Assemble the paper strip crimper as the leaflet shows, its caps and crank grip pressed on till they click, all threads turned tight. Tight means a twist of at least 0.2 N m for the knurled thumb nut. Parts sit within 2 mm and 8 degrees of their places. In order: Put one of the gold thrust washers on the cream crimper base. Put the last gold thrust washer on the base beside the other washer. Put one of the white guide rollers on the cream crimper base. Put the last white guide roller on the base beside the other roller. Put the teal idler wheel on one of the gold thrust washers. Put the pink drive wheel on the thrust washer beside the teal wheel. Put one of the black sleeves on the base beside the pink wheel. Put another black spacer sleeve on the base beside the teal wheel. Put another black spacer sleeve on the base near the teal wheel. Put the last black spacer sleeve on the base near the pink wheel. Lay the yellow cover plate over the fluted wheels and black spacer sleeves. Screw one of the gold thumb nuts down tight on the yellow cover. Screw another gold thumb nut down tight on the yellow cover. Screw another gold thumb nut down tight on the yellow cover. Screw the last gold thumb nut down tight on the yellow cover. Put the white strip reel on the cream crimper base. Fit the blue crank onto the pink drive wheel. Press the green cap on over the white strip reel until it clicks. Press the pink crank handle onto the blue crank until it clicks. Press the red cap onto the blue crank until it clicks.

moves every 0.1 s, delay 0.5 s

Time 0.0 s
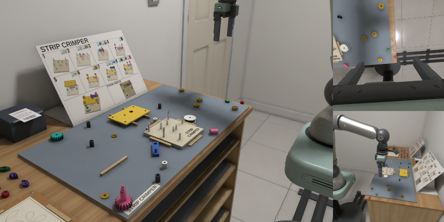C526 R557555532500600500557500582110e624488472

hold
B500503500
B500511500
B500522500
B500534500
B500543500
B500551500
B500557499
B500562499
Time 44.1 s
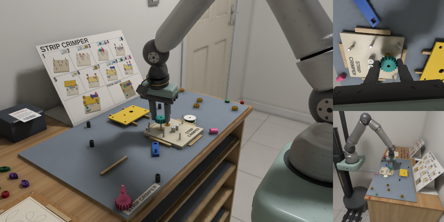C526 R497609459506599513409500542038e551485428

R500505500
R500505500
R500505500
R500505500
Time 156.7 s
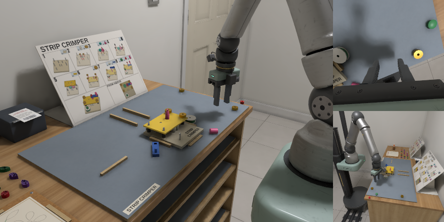C526 R556609496499600500578501562041e571482438

hold
R500500500
hold
R500503500
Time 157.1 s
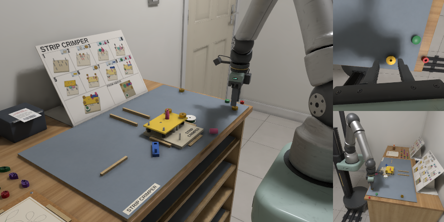C526 R569612505499600500538500593041e581486446

R499508500500501500500
R499511501
R500511501
R500508500
hold
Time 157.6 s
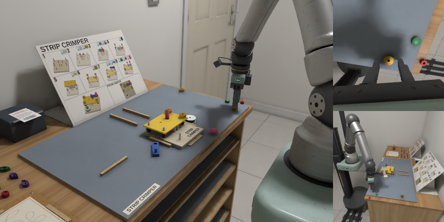C526 R570614505500600500533500594041e582487447

R500500500501501500460
R500500500
R500500500500500500500
hold
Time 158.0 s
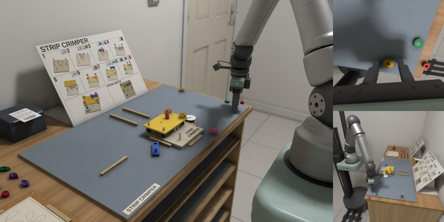C526 R570618505500600500534500594041e581489450

R498496498500497500500
R495489496500492500500
R487484489500484500500
R475485478500473500500
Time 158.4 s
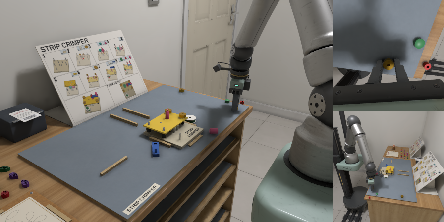C526 R570619505500600501535499594026e581489450

R465486470500465500500
R460488467499462500500
R459490467499461500500
R459491466499461500500
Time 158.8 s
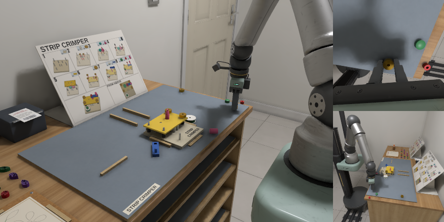C526 R569616505500600500529500596023e581488448

R459490465500461500500
R460490466500461501500
R460490466499461501500
R460491467499461500500
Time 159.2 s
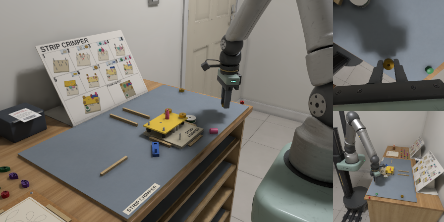C526 R555610493500600500480500598023e580482440

R459491466500461500500
R459490466500462500500
R459491466500461500500
R459493466500461501500
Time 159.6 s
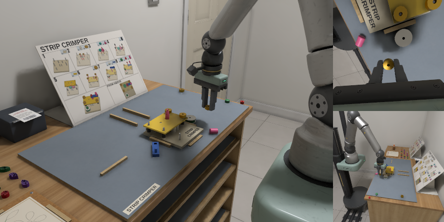C526 R537606477500600500428500569023e577478434

R462498468499463501500
R468506473499468500500
R477512481500476500500
R489511490500485500500
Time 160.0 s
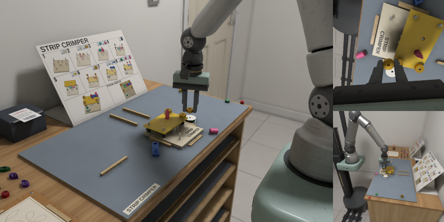C526 R519602462500600500401500516023e573477430

R497507497500493501500
hold
R500501500500499500500
hold
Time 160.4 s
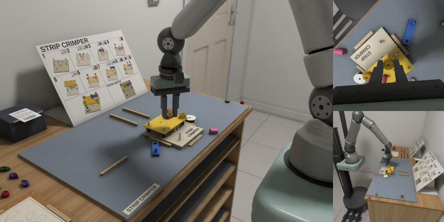C526 R503601448500600500408500461023e566480432

hold
hold
R500501501
R500503501
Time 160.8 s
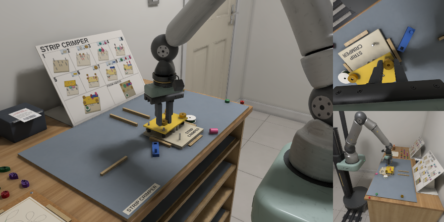C526 R500605446500600500414500448023e563482434

R500503500
R500503500
R501504500
R500505500
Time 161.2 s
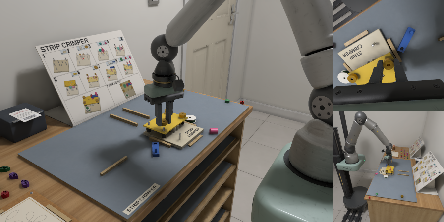C526 R500605446500600500415500448023e563482434

R500505500
R500504500
R500504500
R500504500
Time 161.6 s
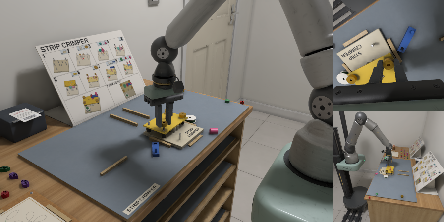C526 R500606446500600500415500448023e563483435

R500502500
R500500500
hold
hold
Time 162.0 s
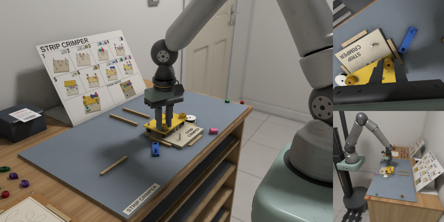C526 R500608446500600500415500448023e562484435

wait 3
R500500500500524500500
R500500500500547500500
R500500500500554500500
R500500500500555500500
R500500500500555500500
R500500500500555500500
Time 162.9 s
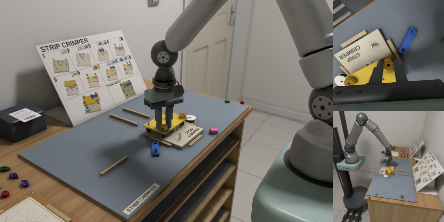C526 R500609446500600500415500448023e561484436

R500500500500555500500
R500500500500555500500
R500500500500555500500
R500500500500555500500
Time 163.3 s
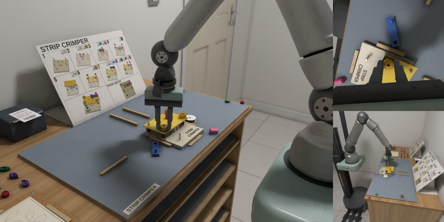C526 R500609446500600500402500522023e557482429

R500500500500555500500
R500500500500554499500
R500500500500555499500
R500500500500555500500
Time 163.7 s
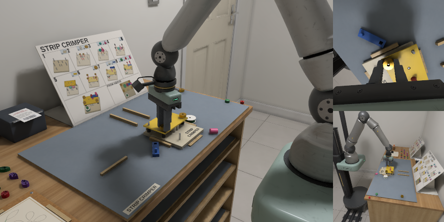C526 R500609446500600500452500588023e554481422

R500500500500555500500
R500501500500555500500
R500501500500555500500
R500501500500555500500
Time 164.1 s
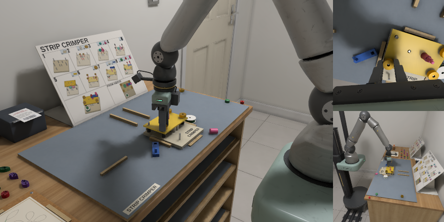C526 R500609446500600500533500594023e550480416

R500501500500555500500
R500501500500555500500
R500501500500555500500
R500501500500555500500
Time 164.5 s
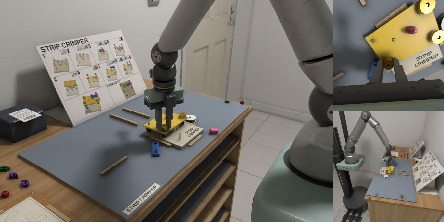C526 R500609446500600500593500538023e546481410

R500501500500555499500
R500501500500551499510
R500501500500531500500
R500501500500511500500
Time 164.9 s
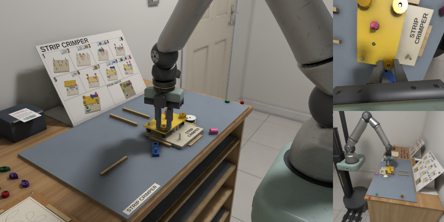C526 R500609446500600500590500456023e542482404

hold
R500500500500495500500
R500500500500475500500
R501500500500453500500
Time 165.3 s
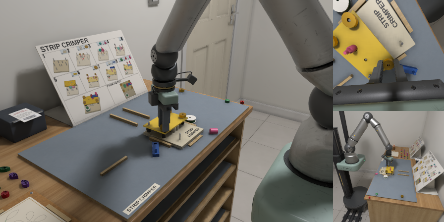C526 R500609446500600500537500407023e537484397

R500500500500443500500
R500499500500442500500
R500499500500442500500
R500500500500441500500
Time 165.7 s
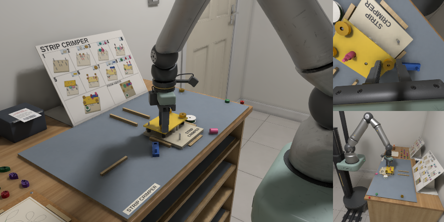C526 R500609446500600500522500402033e537484396

R500500500500441500500
R500500500500442500500
R500500500500442500500
R500500500500442500500
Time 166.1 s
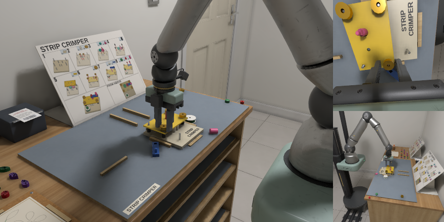C526 R500609446500600500585500447033e541482403

R500500500500442500500
R500500500500442500500
R500500501500442500500
R500500500500442500500
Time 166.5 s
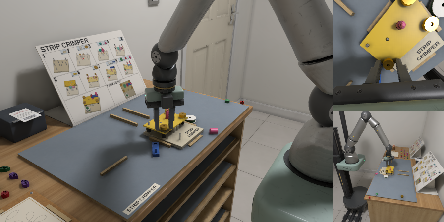C526 R500609446500600500594500534033e545481410

R500500500500442500500
R500500500500442499500
R500500500500441499500
R500500500500441500500
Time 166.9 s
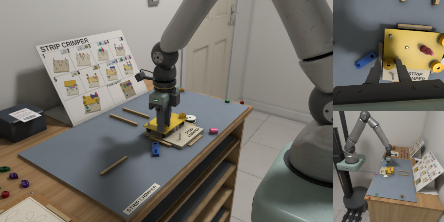C526 R500609446500600500533500594033e550480416

R500500500500442501500
R500500500500442500500
R500500500500442500500
R500500500499442500500
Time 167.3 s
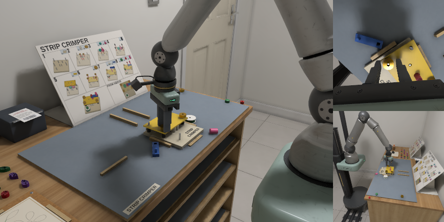C526 R500609446500600500447500585033e554481423

R500500500500442500500
R500501500500446500467
R500500500500466500500
hold
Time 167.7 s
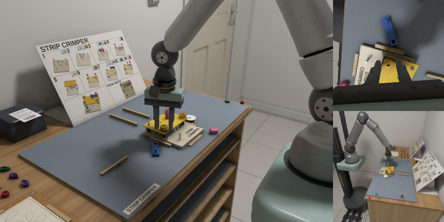C526 R500609446500600500401500511033e558482430

hold
R500500500500505500500
R500500500500525500500
R500500500500547500500
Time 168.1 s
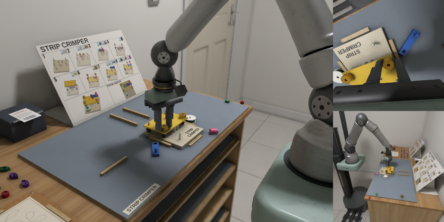C526 R500609446500600500421500439030e563485438

R500500500500557500500
R500500500500558500500
R500500500500558500500
R500500500500558500500
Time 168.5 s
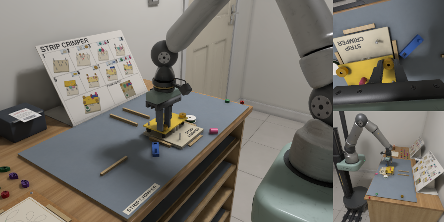C526 R500609446500600500433500426023e563486439

R500500500500558500500
R500500500500558500500
R500500500500559500500
R500500500500559499500
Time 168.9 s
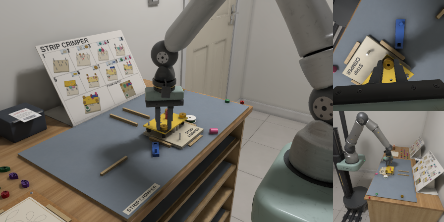C526 R500609446500600500400500496023e559483432

R500500500500558499500
R500500500500558500500
R500500500500558500500
R500500500500558500500
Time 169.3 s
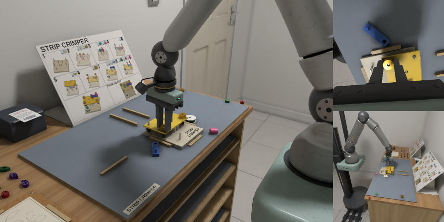C526 R500609446499600500434500575023e555481425

R500500500500559500500
R500500501500559500500
R500500501500558500500
R500500501500558500500
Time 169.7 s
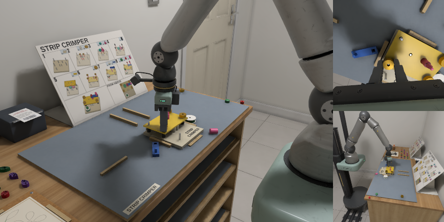C526 R500609446500600500518500598023e551480418

R500500501500558500500
R500500501500558499500
R500500501500559499500
R500501501500559500500e486505480
